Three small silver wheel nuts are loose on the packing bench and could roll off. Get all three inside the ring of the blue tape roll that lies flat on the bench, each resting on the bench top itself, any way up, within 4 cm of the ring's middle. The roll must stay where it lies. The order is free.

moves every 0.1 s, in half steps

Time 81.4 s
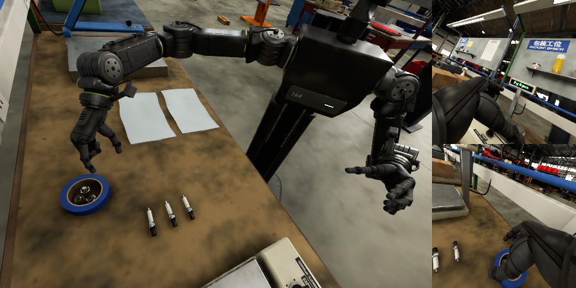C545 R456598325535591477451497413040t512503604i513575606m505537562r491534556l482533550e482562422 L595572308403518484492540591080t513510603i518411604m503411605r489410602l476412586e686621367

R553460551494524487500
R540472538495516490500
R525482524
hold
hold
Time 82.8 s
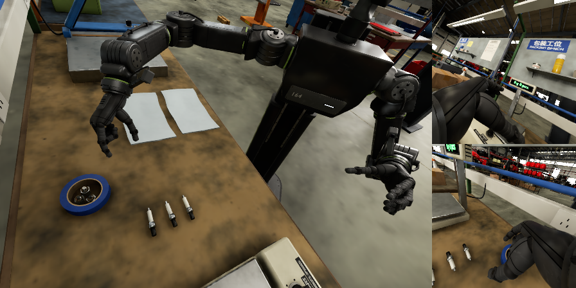C545 R462594332537588471442498418040t512503604i513575606m505537562r491534556l482533550e482559435 L595572308403518484492540591080t513510603i518411604m503411605r489410602l476412586e686621367

hold
hold
hold
hold
hold
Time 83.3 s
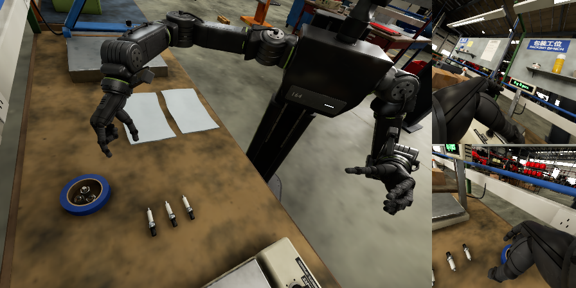C545 R462594331537588471442498419040t512503604i513575606m505537562r491534556l482533550e482559435 L595572308403518484492540591080t513510603i518411604m503411605r489410602l476412586e686621367

hold
hold
hold
hold
hold
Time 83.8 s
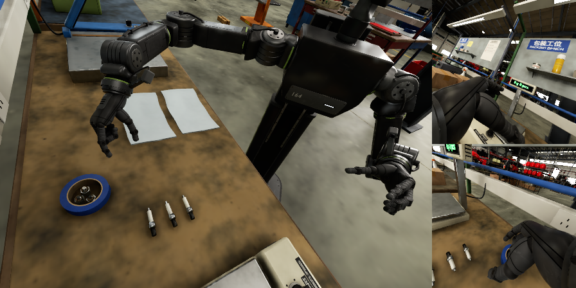C545 R462594331537588471442498419040t512503604i513575606m505537562r491534556l482533550e482559435 L595572308403518484492540591080t513510603i518411604m503411605r489410602l476412586e686621367

done
